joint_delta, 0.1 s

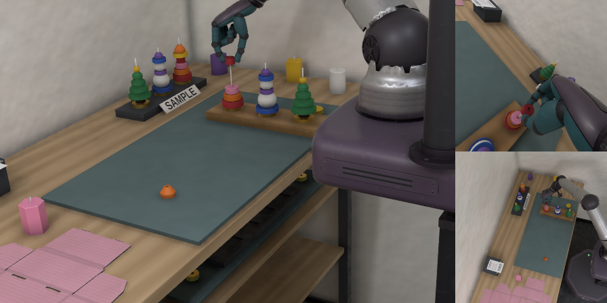R joints 36 53 -10 67 52 64 -88, 581 -292 1000, -7 16 -98, 91 42 0, 10, tips 15 29 124, 15 62 125, 7 45 63, -10 42 56, -22 41 51. Torso joints 748. Base. Camera -330 1080 1504, 51 -75 -41, -84 -54 -7

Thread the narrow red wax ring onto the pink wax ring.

R506527510504508476476490t500507498i501492498m500500500r500500501l500500500 B500500500
